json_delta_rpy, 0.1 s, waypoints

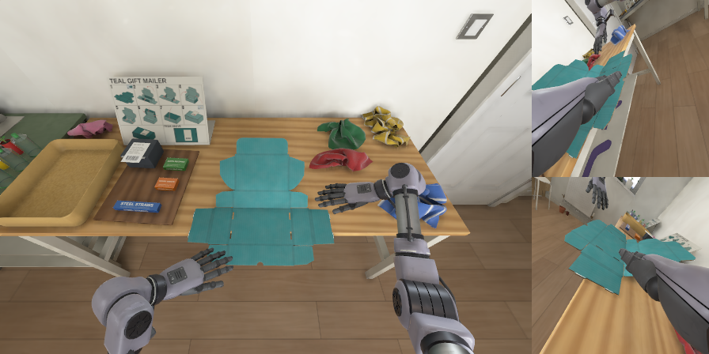R 596 -279 868, 2 17 -98, 14 98 17, 30, tips 56 104 75, 30 143 97, 5 154 102, -20 145 98, -44 122 85. L 353 187 863, 6 -10 -99, -56 82 -12, 29, tips 56 -104 74, 30 -143 97, 5 -153 102, -20 -144 98, -44 -122 85. Base. Head 0 52. Camera 234 0 1528, 61 0 -79, 0 -100 0

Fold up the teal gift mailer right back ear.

{"right": {"position": {"x": 3.0, "y": -0.7, "z": 1.6}, "rotation": {"roll": -0.3, "pitch": -0.1, "yaw": -0.1}, "grip": 0.30, "thumb": {"thumb_x": -0.8, "thumb_y": 0.1, "thumb_z": 0.0}, "index": {"index_x": 0.0, "index_y": -0.8, "index_z": 0.1}, "middle": {"middle_x": 0.0, "middle_y": -0.1, "middle_z": -0.7}, "ring": {"ring_x": 0.2, "ring_y": 0.0, "ring_z": 0.0}, "little": {"little_x": 0.2, "little_y": 0.1, "little_z": 0.2}}, "left": {"position": {"x": 2.7, "y": -1.1, "z": 0.6}, "rotation": {"roll": -0.2, "pitch": -0.2, "yaw": 0.2}, "grip": 0.29, "index": {"index_x": 0.4, "index_y": -0.1, "index_z": -0.1}, "ring": {"ring_x": 0.3, "ring_y": 0.9, "ring_z": 0.8}, "little": {"little_x": 0.3, "little_y": -0.9, "little_z": 0.2}}, "base": {"forward": -24.9, "left": 1.3, "turn_left": 1.2}, "head": {"pan": 0.4, "tilt": 0.3}}
